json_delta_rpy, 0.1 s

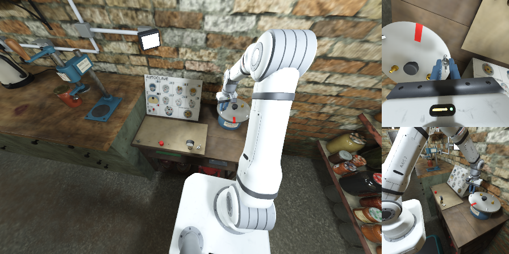R 596 80 193, 0 0 -100, -43 90 0, 17. Camera -6 165 789, 57 12 -82, 21 -98 0

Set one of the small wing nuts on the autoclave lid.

{"arm": {"position": {"x": 0.3, "y": -0.7, "z": -5.2}, "grip": 0.00}}
